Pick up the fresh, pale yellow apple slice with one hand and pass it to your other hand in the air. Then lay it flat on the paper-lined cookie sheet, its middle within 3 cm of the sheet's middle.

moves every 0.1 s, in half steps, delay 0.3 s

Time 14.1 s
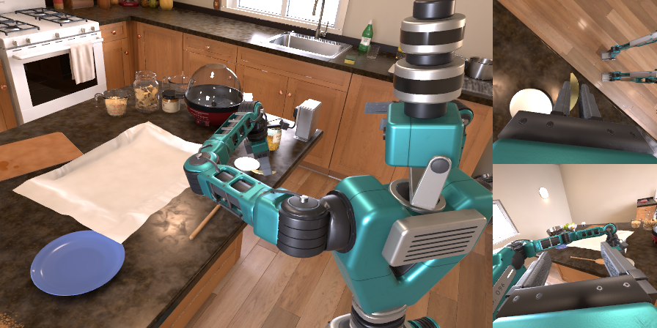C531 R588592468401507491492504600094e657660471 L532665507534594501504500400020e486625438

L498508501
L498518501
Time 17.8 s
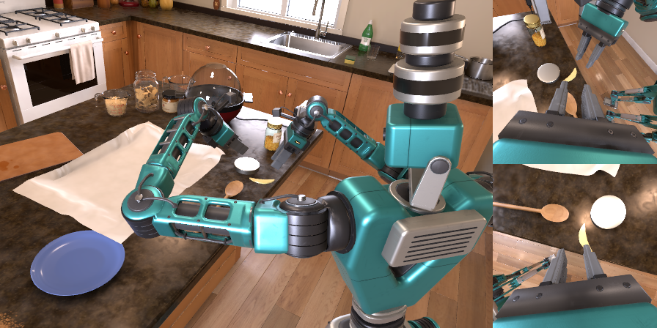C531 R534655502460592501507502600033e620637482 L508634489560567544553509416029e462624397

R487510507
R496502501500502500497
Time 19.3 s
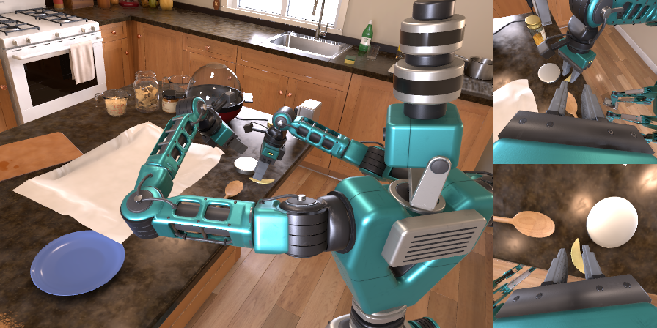C531 R524671507475597503510500599030e604631476 L508634489560566544553509416029e462624397

R500508500
hold
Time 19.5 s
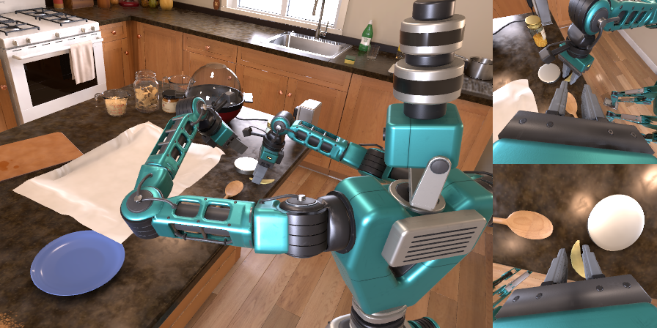C531 R523674507474597503510500599030e604632475 L508634489560566544553509416029e462624397

hold
R500504500
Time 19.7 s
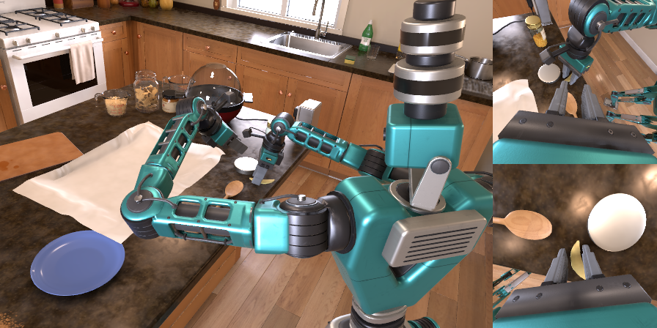C531 R523674507474597503510500599030e604633475 L508634489560566545553509416029e462624397

R497500499500500500497
L500500500
hold
R500500500500500500496
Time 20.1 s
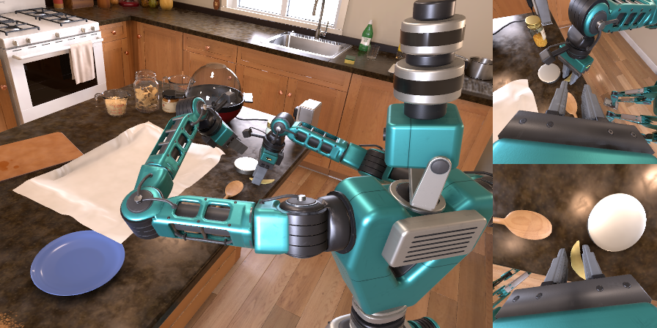C531 R523674507474597503510500599030e604633475 L508634489560566545553509416029e462624397

hold
R500500500500500500497
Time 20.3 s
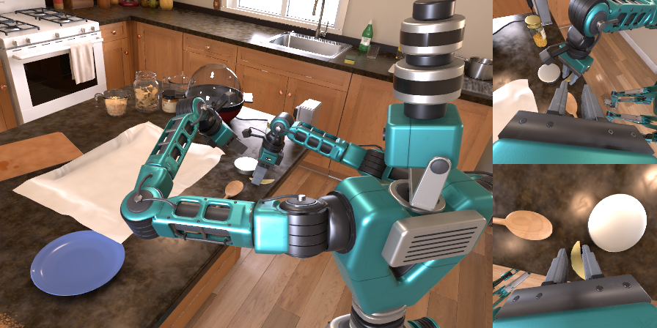C531 R523674507474597503510500599027e603633475 L508634489560566544553509416029e462624397

hold
R500500500500500500497
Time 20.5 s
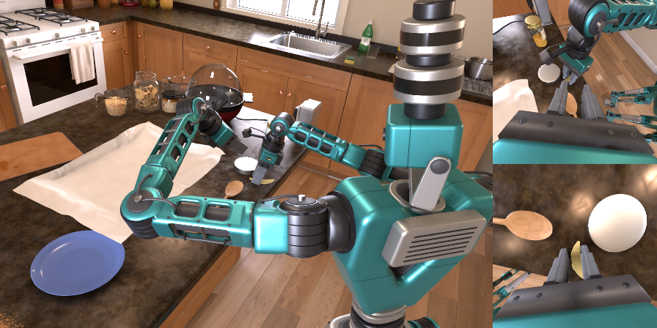C531 R523674507474597503510500599026e603633475 L508634489560566544553509416029e462624397

hold
hold
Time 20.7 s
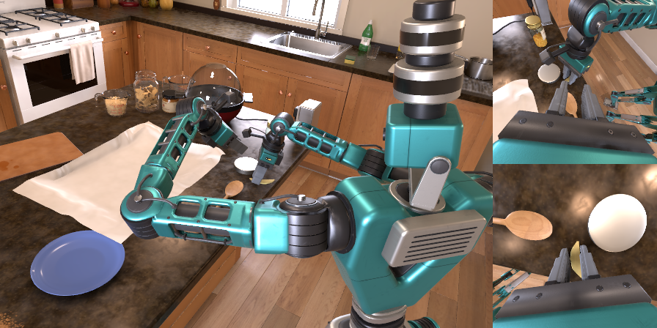C531 R523674507474597503510500599023e603633475 L508634489560566545553509416029e462624397

hold
hold
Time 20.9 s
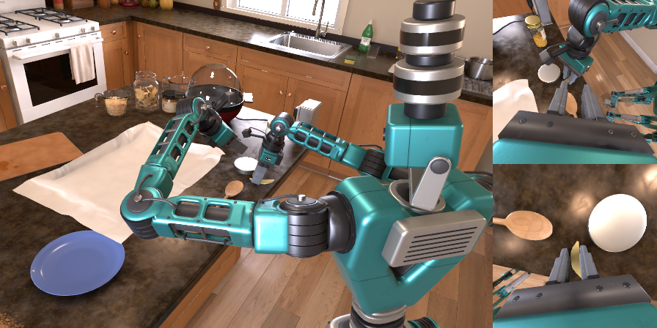C531 R523674507474597503510500599021e603633475 L508634489560566545553509416029e462624397

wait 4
R500490500
R500476500500502500500
R502460499497508499500
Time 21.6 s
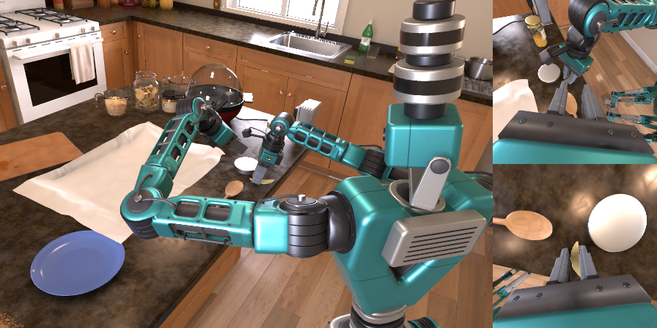C531 R523674507474597503510500599020e603633475 L508634489560566545553509416029e462624397

R506450498495514498500
R508458497491522499500
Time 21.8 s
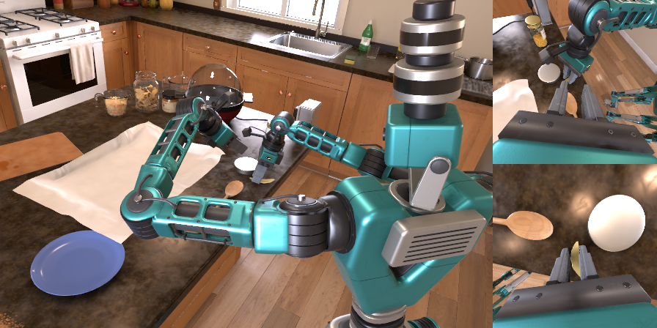C531 R523672507474597503510500599020e603632475 L508634489560566544553509416029e462624397

R509476497489530498500
R511490496486534496500
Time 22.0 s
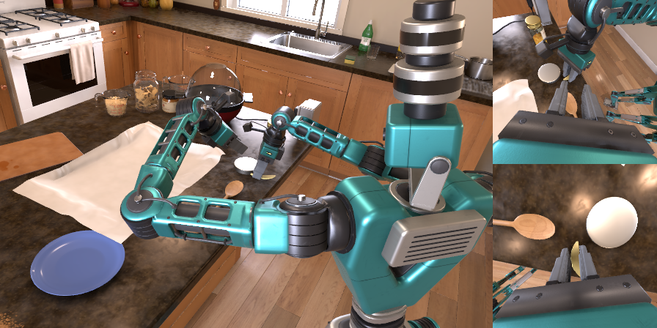C531 R524668507475597502514501599020e603630476 L508634489560566544553509416029e462624397

R509492495486534496500e496504495
R511494494486534496500
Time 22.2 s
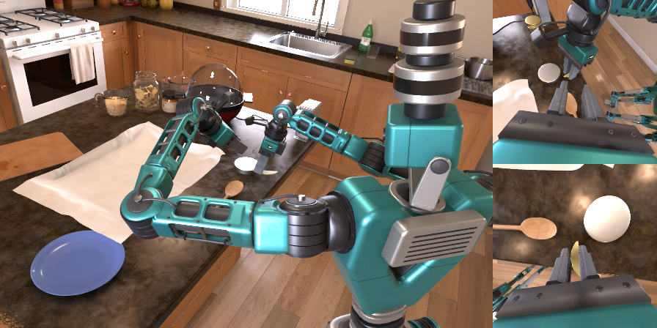C531 R525664507476597501524505597020e603628476 L508634489560566545553509416029e462624397

R511496494488534496500
R511494496488534496500
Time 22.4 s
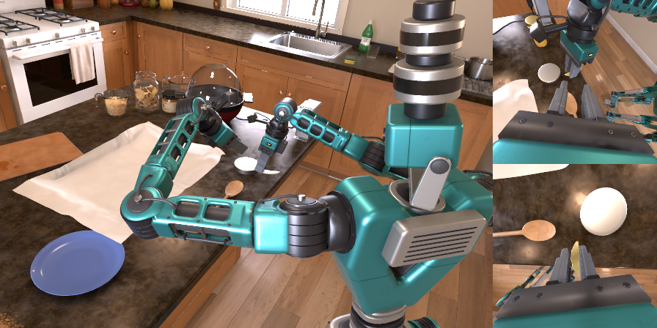C531 R526663506477597499536509593020e603627476 L508634489560566544553509416029e462624397

R511492494486534496500
R509492495487534498500e507492508
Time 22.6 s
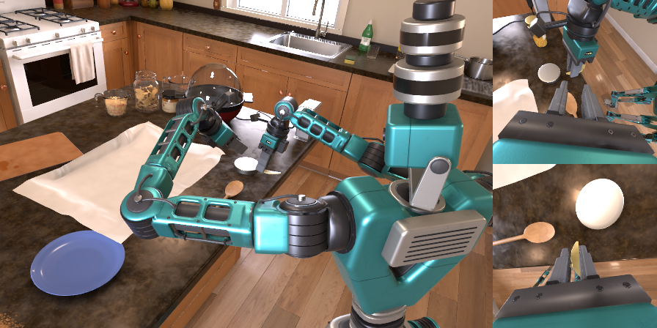C531 R527662505478598497548513587020e603628476 L508634489560566544553509416029e462624397

R507494495489534498500e509492507
R507492495488534496500
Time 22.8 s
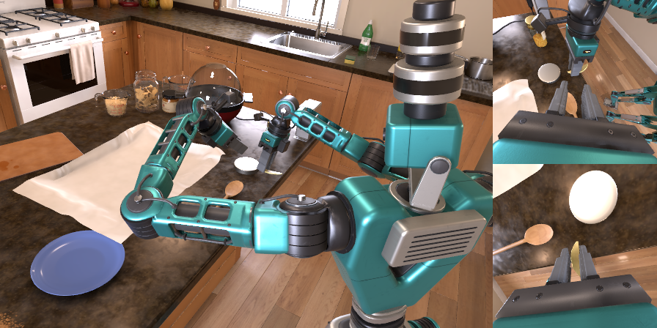C531 R528661505479598495559517579020e603628476 L508634489560566544553509416029e462624397

R506492494486532496500
R504492494486532496500e506490504
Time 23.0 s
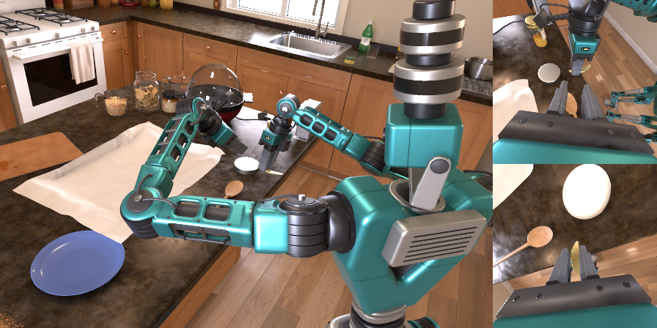C531 R529660504479598493569520570020e604628477 L508634489560566545553509416029e462624397

R504492494486534496500e508490506
R504490494486536496500
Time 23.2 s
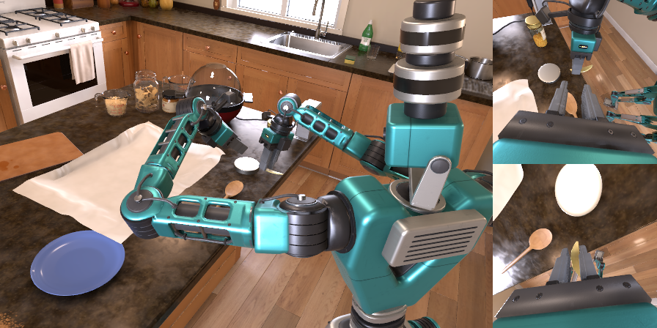C531 R530659504480597491578522559020e604627477 L508634489560566545553509416029e462624397

R502490495487534498500
R502492495489534498500e508496506
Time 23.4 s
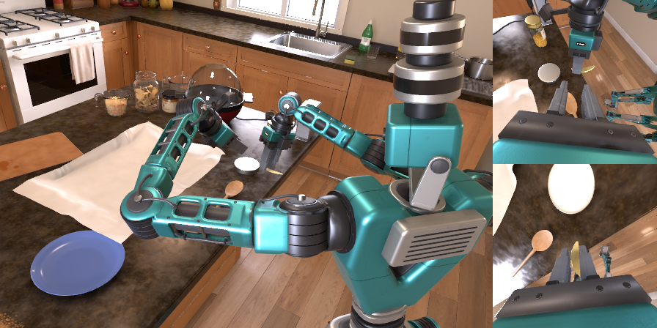C531 R530659503480597489585523547020e605626478 L508634489560566544553509416029e462624397

R504492494488534496500e511492507
R502490495486534496500
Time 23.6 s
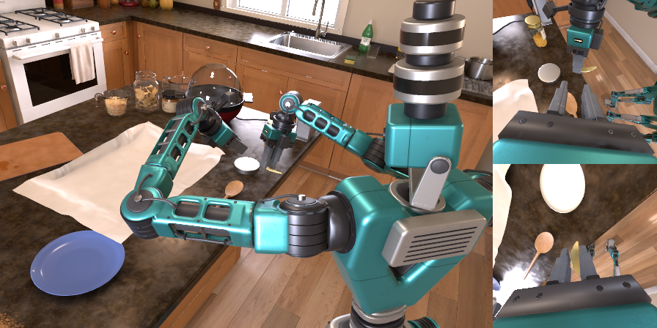C531 R530657502479597486591525534020e605626478 L508634489560566544553509416029e462624397

R501490497486534496500
R499490498486534496500
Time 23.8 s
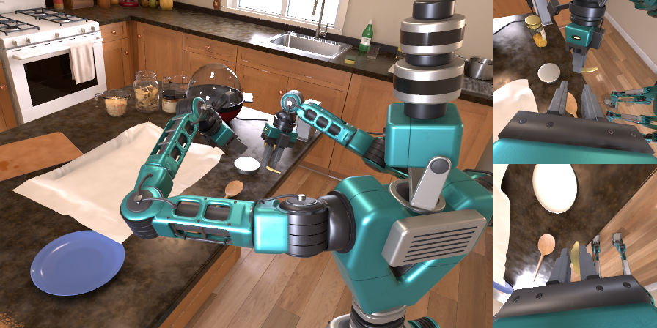C531 R531657502478596485595525521020e606625479 L508634489560566545553509416029e462624397

R499490496486532496500
R499490496487534498500
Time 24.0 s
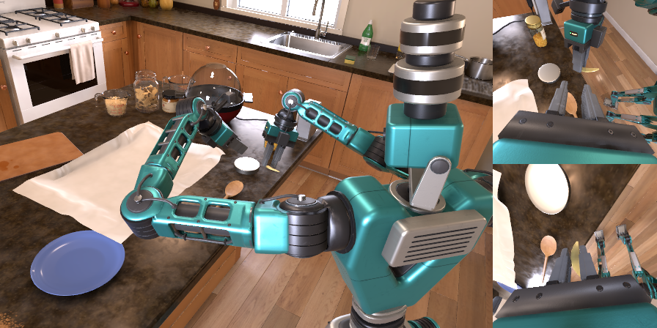C531 R531656501477596483597524507020e607625479 L508634489560566544553509416029e462624397

R499488498489534498500
R499490498488534496500
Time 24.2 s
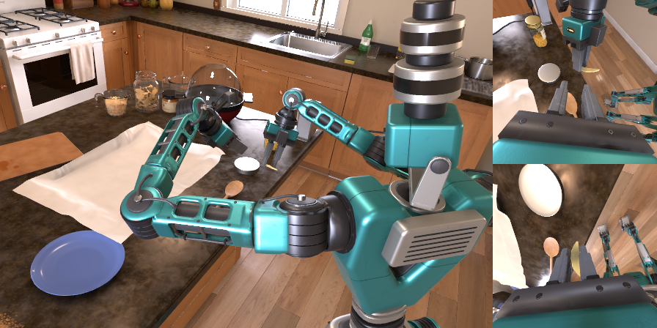C531 R531654501476595481597523493020e607624479 L508634489560566544553509416029e462624397

R497490499486534496500
R497490499486534496500e506492504
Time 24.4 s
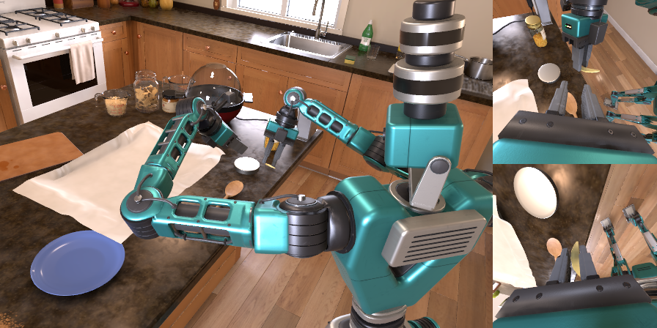C531 R531653501474594479595522479020e607624479 L508634489560566545553509416029e462624397

R497490499488534496500e510492505
R496488501489534498500
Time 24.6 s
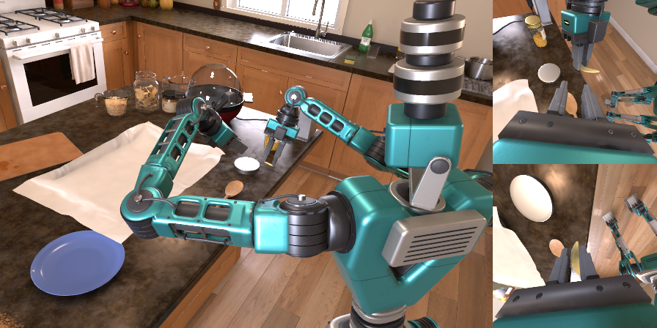C531 R531652501473594478592519466020e607624479 L508634489560566545553509416029e462624397

R496488501487534498500
R497488503486534496500
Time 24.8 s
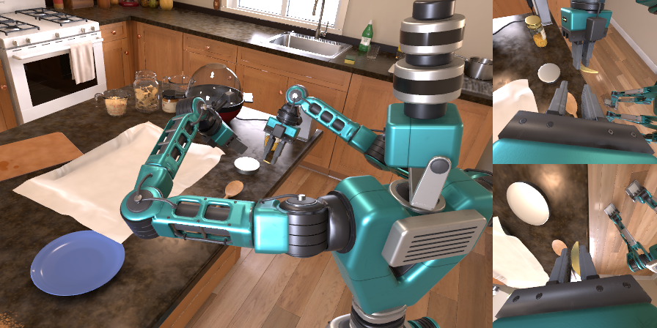C531 R530651501471593477587515453020e607624480 L508634489560566545553509416029e462624397

R498490505486534496500
R495490504487534498500
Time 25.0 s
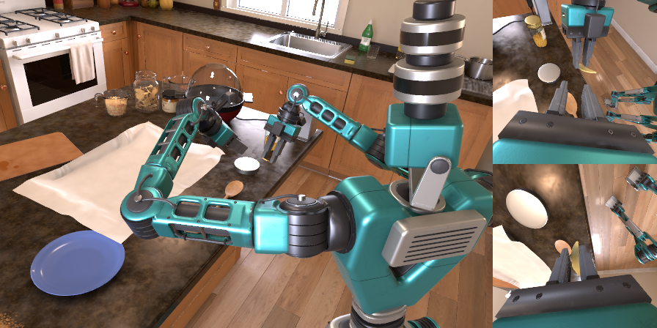C531 R530650501469592477580512442020e608623480 L508634489560566544553509416029e462624397

R495490504487534498500
R496490506488532496500
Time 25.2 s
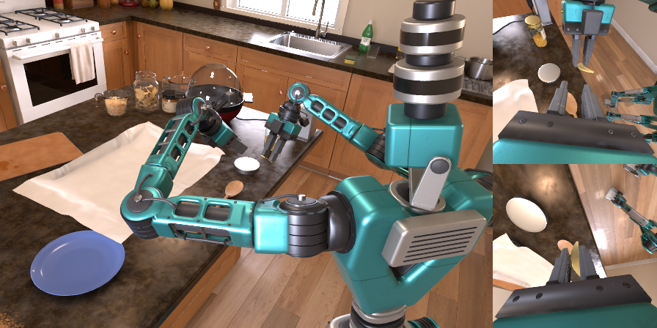C531 R530648501467591476572508431020e608623480 L508634489560566544553509416029e462624397

R496490506488532496500
R497490503489528498500
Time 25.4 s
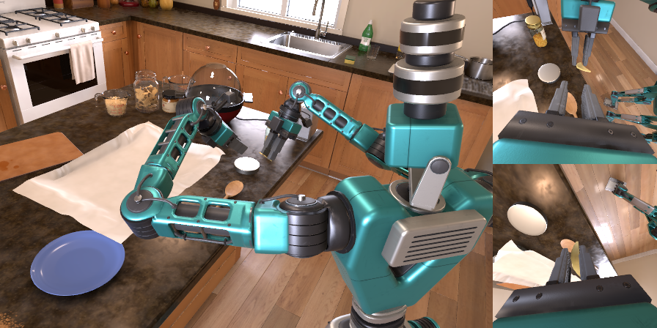C531 R529647501465590476562503422020e609623480 L508634489560566545553509416029e462624397

R499492503491524499500
R499496503493516498500
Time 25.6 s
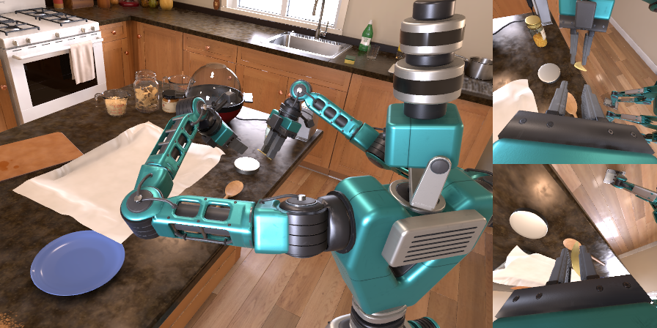C531 R529646502463590476552499415020e608623480 L508634489560566545553509416029e462624397

R499498503496510499500
R498498501
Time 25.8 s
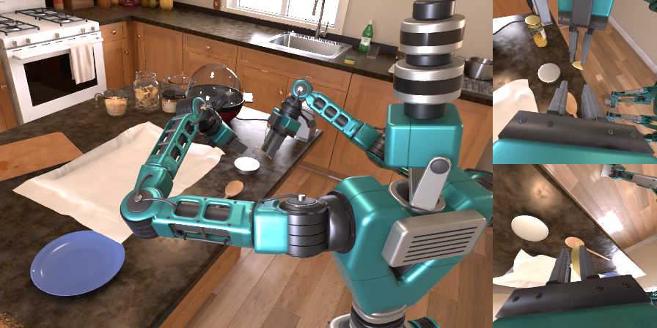C531 R528645502461589476543495410020e609623480 L508634489560566545553509416029e462624397

hold
hold
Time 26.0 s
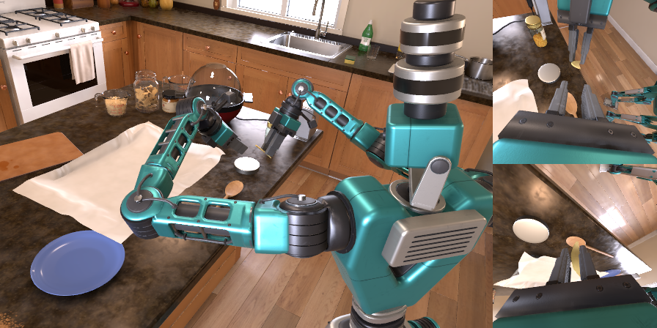C531 R528645503461589476538492408020e609623481 L508634489560566545553509416029e462624397

L508496506
L517492513501500497500
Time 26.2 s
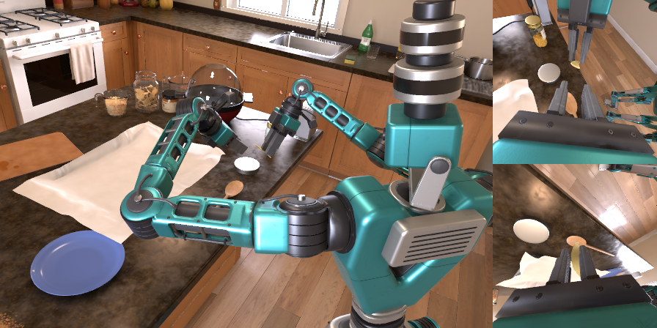C531 R528645503460589477537492407020e609623481 L508634489560566545553509416029e462624397

L532488525502498495500
L544486534504498494500
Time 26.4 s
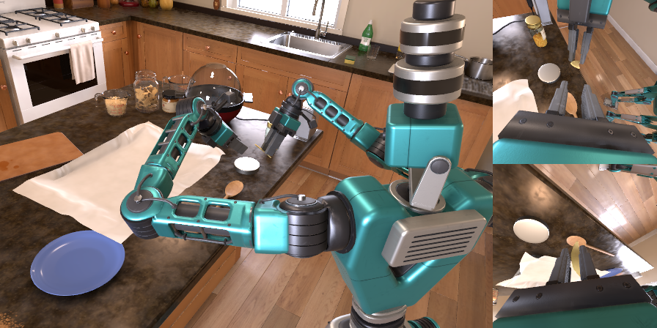C531 R528645503460589477537492407020e609623481 L508634489560566545553509416029e462624397

L549502536505500496500e510502535
L546522535e511506532
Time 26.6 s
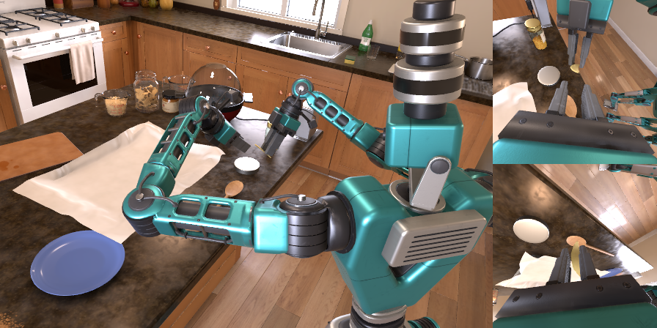C531 R528645503460589477537492407020e609623481 L510633491561565545553509416029e462624399

L537530527e510512524
L528528520e511514519
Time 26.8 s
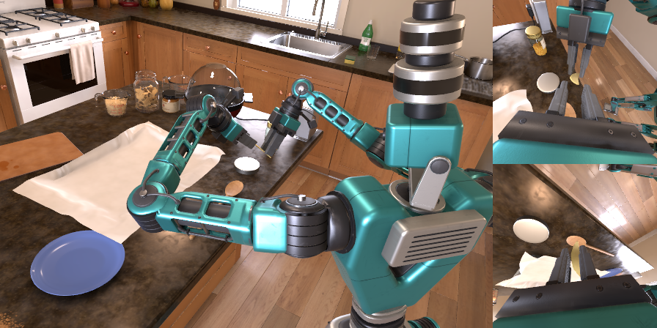C531 R528645503460589477537492407020e609623481 L516632495562563546554509416029e463625403

L519522512
L512514509
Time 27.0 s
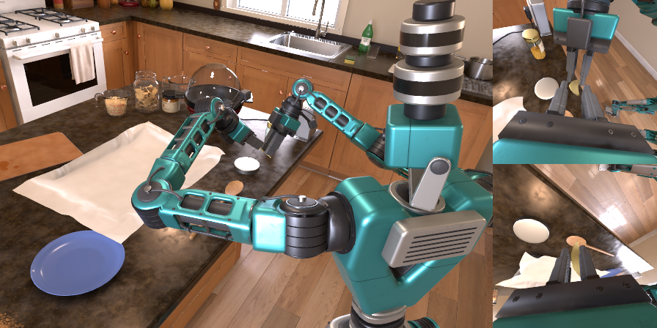C531 R528645503460589477537492407020e609623481 L521635499562563547553509416029e465625406

L506508504
L501502502
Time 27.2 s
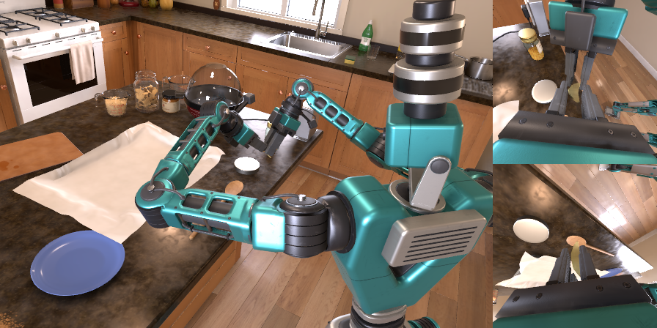C531 R528644503460589477537492407020e609623481 L523638500562563547553509416029e466627409

hold
hold
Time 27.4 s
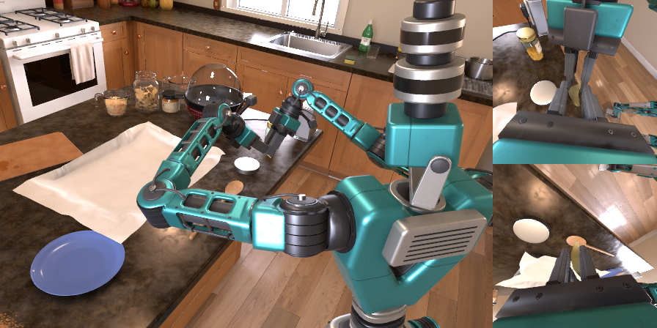C531 R528645503460589477537492407020e609623481 L524639501562563547554509416029e466628410

L498498501
L498498501500500500497
hold
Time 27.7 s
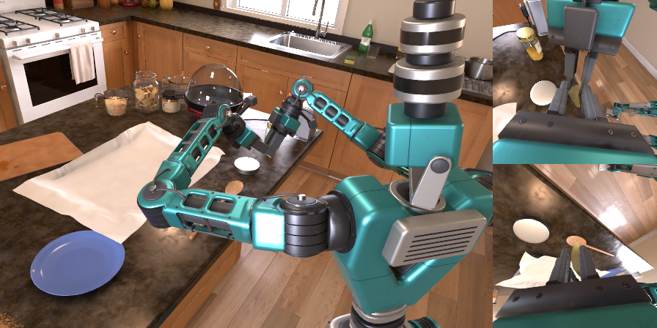C531 R528645503460589477537492407020e609623481 L524639501562563547554509416029e467628410

L500500500500500500497
hold
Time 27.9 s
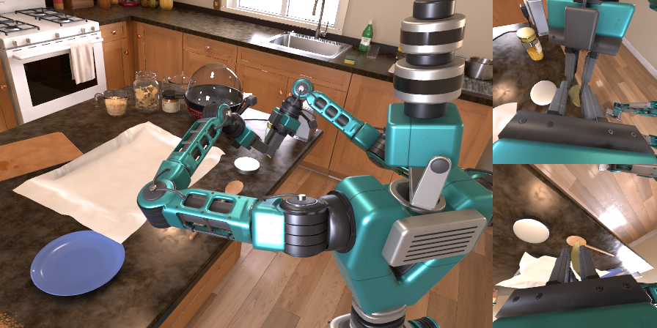C531 R528645503460589477537492407020e609623481 L524639501562563547554509416029e467628410

L500500500500500500497
hold
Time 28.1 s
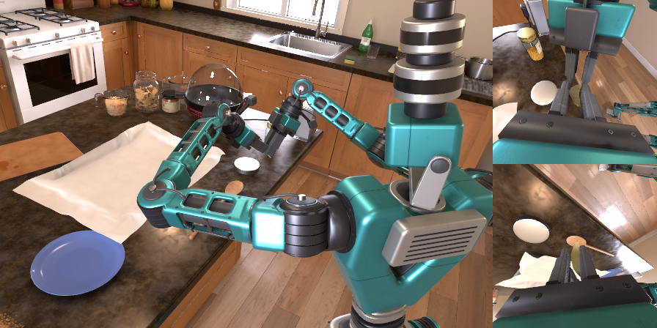C531 R528645503460589477537492407020e609623481 L524639501562563547554509416023e467628410

hold
hold
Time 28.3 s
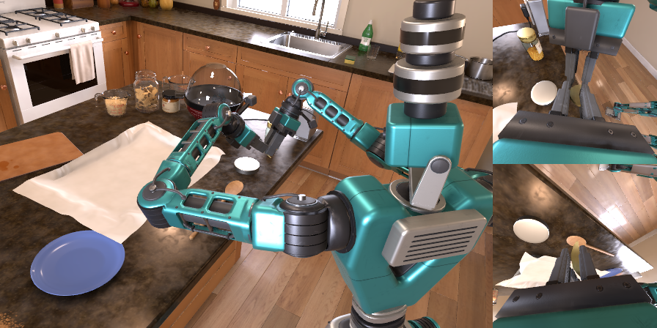C531 R528645503460589477537492407020e609623481 L524639501562563547554509416021e467628410

hold
hold
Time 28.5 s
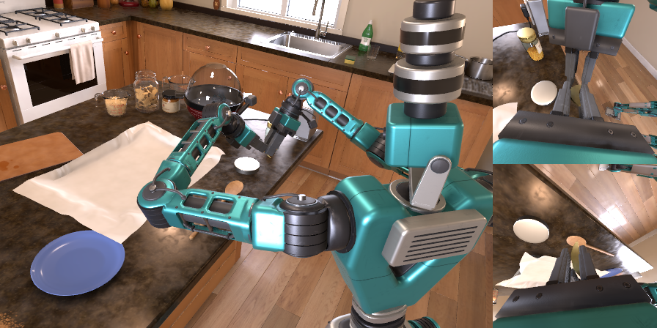C531 R528645503460589477537492407020e609623481 L524639501562563547554509416020e467628410

hold
hold
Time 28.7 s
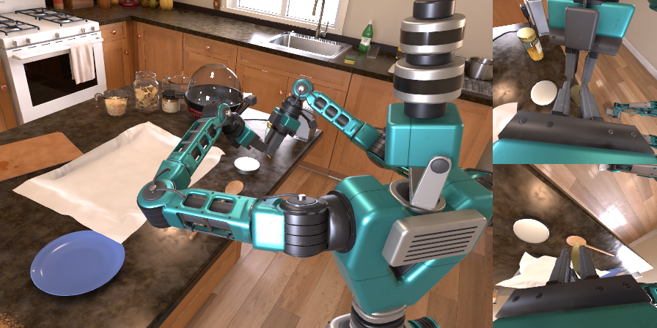C531 R528645503460589477537492407020e609623481 L524639501562563547554509416020e467628410

hold
hold
R500500500500500500520
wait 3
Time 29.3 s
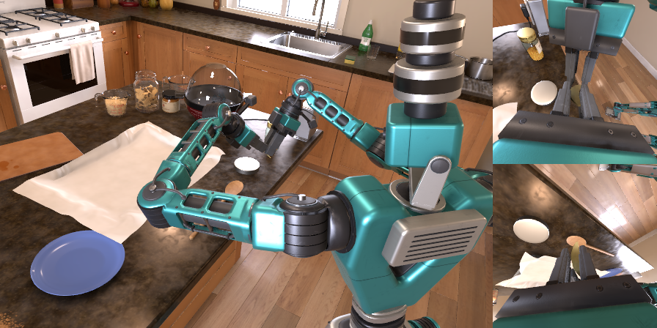C531 R528645503460589477537492407020e609623481 L524639501562563547554509416020e467628410

hold
hold
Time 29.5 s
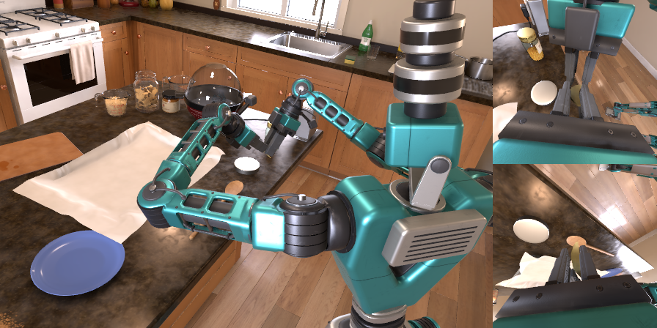C531 R528645503460589477537492407026e609623481 L524639501562563547554509416020e467628410

hold
hold
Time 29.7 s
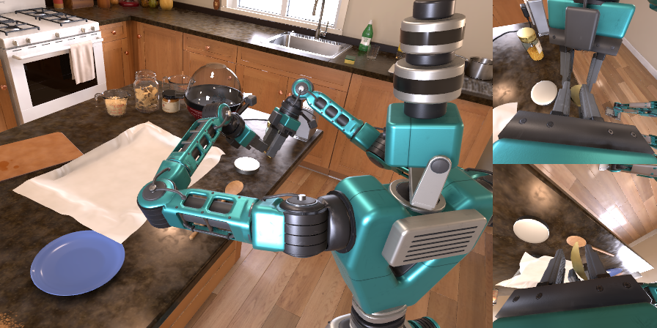C531 R528645503460589477537492407040e609623481 L524639501562563547554509416020e467628410

R503498501
R510494505
R523486511
R539480516
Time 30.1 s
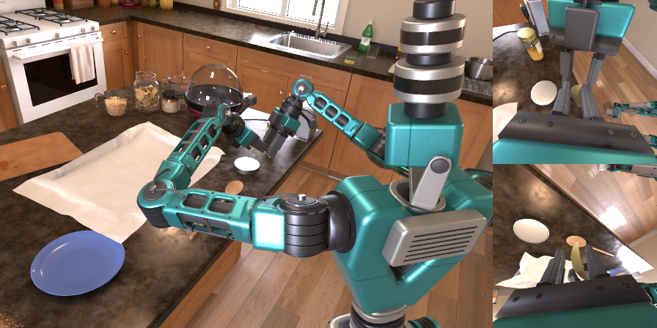C531 R528645503460589477537492407040e609623481 L524639501562563547554509416021e467628410

R560482519 L494500500500498500500
R577492520 L484502502500494500500
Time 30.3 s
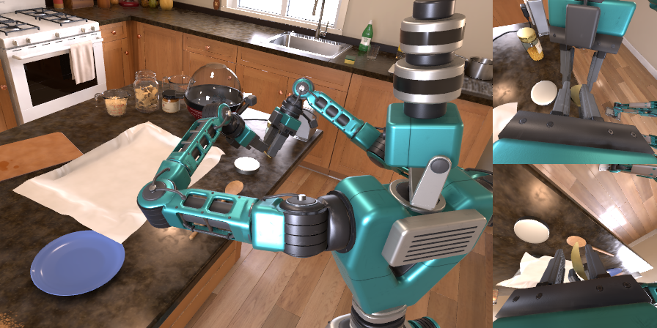C531 R529644503460589477537492407040e610623481 L524639501562563547554509416021e467628410

R591498517e580520523 L467504503501488497500
R596502513e595506524 L452506502503482497500
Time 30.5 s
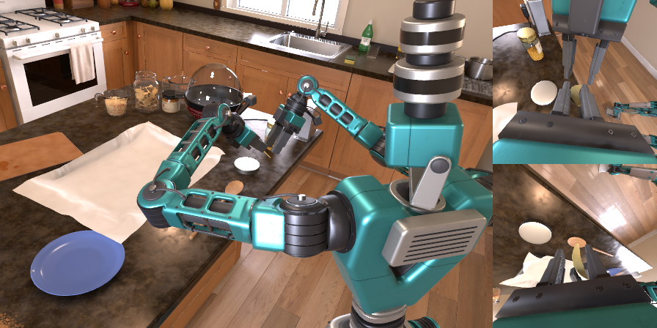C531 R533642505460589477537492407040e613623482 L524639501562563547554509416021e467628410

R598504512499500498500e600498518 L433510502503476497500
R598504512e594500509 L415512504503470497500
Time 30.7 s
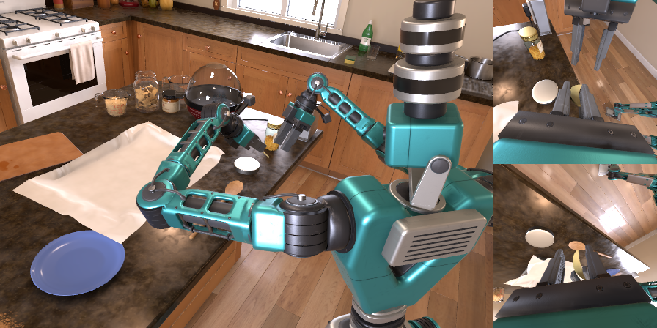C531 R541641507460589477537492407040e619625485 L523639501561563548555509417021e466628409

R587504512e584498503 L403514506502468495500
R571504509e570488501 L400514505502466495500
